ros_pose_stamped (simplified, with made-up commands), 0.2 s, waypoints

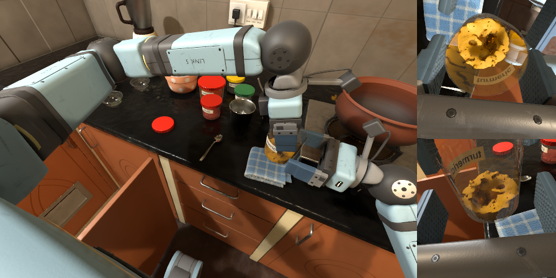R 463 -34 180, 9 100 -4, 100 -9 0, 94. L 466 4 222, 4 -31 -95, -99 -13 0, 77. Camera 140 35 496, 62 30 -73, 44 -90 0
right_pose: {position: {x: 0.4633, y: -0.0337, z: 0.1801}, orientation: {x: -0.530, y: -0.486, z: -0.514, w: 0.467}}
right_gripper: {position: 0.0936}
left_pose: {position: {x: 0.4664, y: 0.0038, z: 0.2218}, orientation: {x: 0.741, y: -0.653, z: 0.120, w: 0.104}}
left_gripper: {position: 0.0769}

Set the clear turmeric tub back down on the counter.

right_pose: {position: {x: 0.4612, y: -0.0617, z: 0.1796}, orientation: {x: -0.530, y: -0.486, z: -0.514, w: 0.467}}
right_gripper: {position: 0.0940}
left_pose: {position: {x: 0.4699, y: 0.0387, z: 0.2233}, orientation: {x: 0.741, y: -0.653, z: 0.120, w: 0.104}}
left_gripper: {position: 0.0715}
